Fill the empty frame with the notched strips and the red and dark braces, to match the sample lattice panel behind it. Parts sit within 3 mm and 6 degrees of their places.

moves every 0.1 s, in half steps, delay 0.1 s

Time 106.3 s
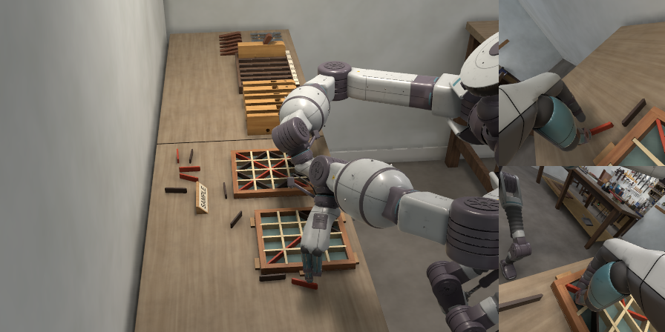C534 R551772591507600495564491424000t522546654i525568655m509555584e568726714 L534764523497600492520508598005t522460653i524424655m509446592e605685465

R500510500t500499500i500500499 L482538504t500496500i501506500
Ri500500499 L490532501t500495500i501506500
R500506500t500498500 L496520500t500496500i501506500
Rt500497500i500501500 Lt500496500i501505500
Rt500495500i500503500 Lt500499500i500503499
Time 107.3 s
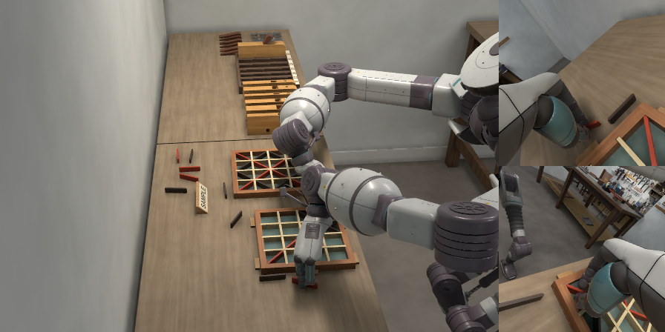C534 R552773591507600495564492424003t521541652i524576655m509553587e568726714 L531772524498600492519508598000t521457653i525436655m509447589e601689467

R481448506500506500500m500500503e500472504 L500498500
R453450513498512500500t500502500m500501502e503476508 L500484500i500500499m500499497
R426458523496516502500t500504500m500501502e505480511 L500468502
R403476533496520504500e505488509 L507452509500502502500
R393492536496524504500e505496509 L519446522500508502500
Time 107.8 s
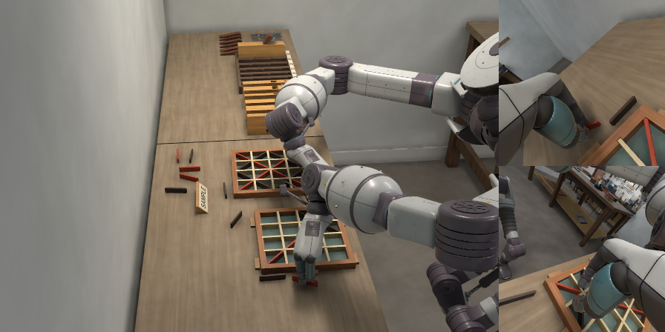C534 R543761594506600493559491420007t521538653i524576655m509554592e568720716 L531769525498600492519508598000t521457653i525436655m509445584e602687467

R388500537496526504500t500501500e503500506 L539448540500516502500
R387500535497524506500 L555460554500524502500e514472498
R385500535497524506500 L564482565500528504500e506480501
R387500535499526506500 L566506569502528504500e497492506
R387502535499526508500 L566524569502528504500e489502509
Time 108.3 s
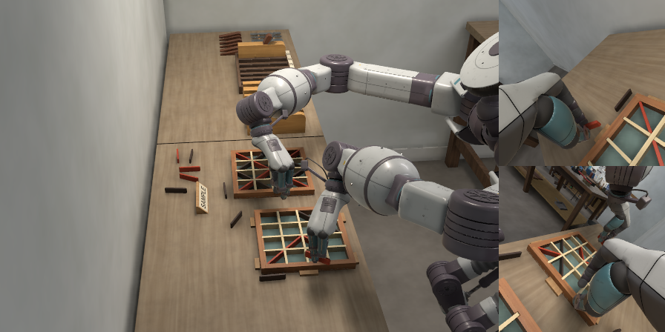C534 R515760603501599489541490410005t522540653i524576655m509554593e569720716 L541759535493600493533509594000t521457653i525436655m509445584e605681466

R387502535499526508500 L560528564502526502500e485504512
R385500535499526508500 L546524547502520502500e487502512
R385500535499526508500 L530516531502514500500
R387500533499524508500 L516508514
R387502533499524508500e482496462
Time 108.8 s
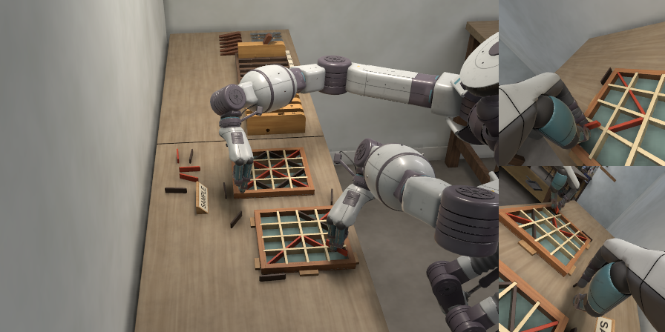C534 R486760612494599489521490403005t522540653i524576655m509554593e566719711 L554764549489599496551509586000t521457653i525436655m509445584e602681469

R385502533499526508500e481490458
R385502533499526508500e478488450 L498500500
R387510533501526508500
R387516533501526510500
R389524531501526510500
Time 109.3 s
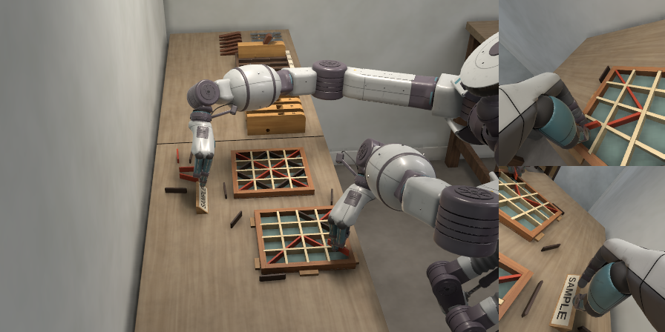C534 R457761621487599489500489401005t522540653i524576655m509554593e560718698 L554764550490599496551509585000t521457653i525436655m509445584e601682469

R397526530503524508500 Lt502493498i500500499m500500499
R420522521503518506500
R447514512503512506500
R472506505
hold
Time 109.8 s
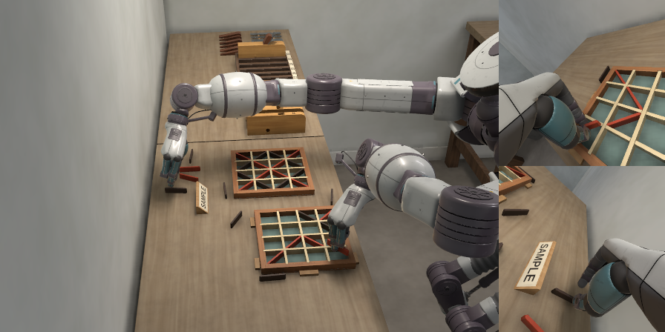C534 R435766628482598492483489402005t522540653i524576655m509554593e555719676 L554765550490599496551508585000t522457653i525436655m509445583e601682469

hold
hold
hold
hold
L500504498508500501500
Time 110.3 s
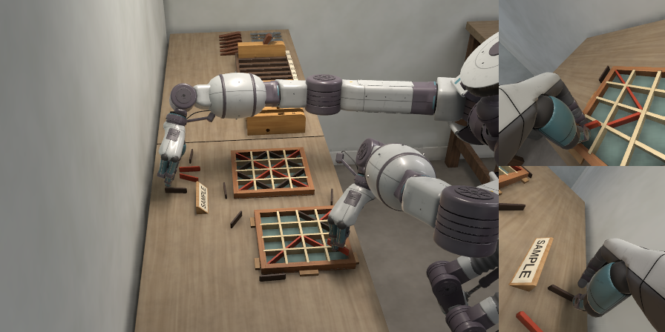C534 R434766628480598493483490402005t522540653i524576655m509554593e554718674 L554764550490599496552508585000t522457653i525436655m509445583e601682469

L500510496512500503500
L501514494513502505500
L504514496509504505500
L506508495500504500500
L504506498493504493500
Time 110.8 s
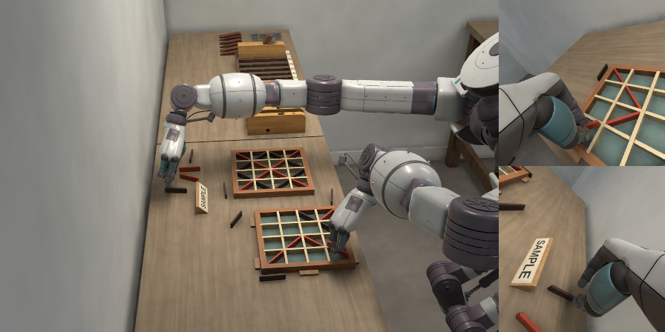C534 R434766628480598493483490402005t522540653i524576655m509554593e554718674 L554767549488599504553503585000t522457653i525436655m509445583e605685465

L500504500491498491500
L498504500493490491500
L496502498495486493500
L496504498495488494500
L496508500496498496500e487494514
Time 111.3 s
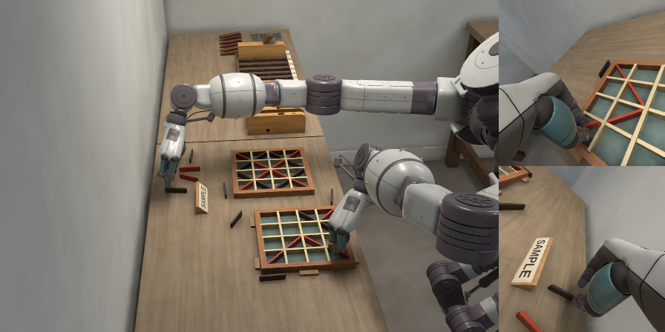C534 R434766628480598493483490402005t522540653i524576655m509554593e554718674 L555768549494600498549504587000t521457653i525436655m509445583e602684468

L498512504498506496500
L498508504498508498500
hold
L500500500
hold
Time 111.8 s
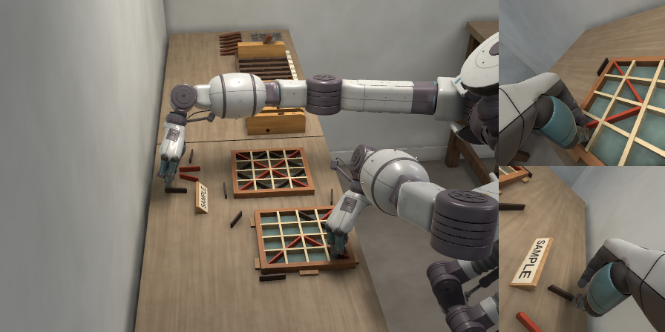C534 R434766628480598493483490402005t522540653i524576655m509554593e554718674 L554769549496600496551505586000t522457653i525436655m509445583e600684470

hold
R510510499 L500506500
R522522497t500502500i500499500 L500510500t501495499i500499500
R524536499t500505500i500496500e516522567 L500512500t500498499i500499500
R518536500t500505500e511516545 L500506502t500501500
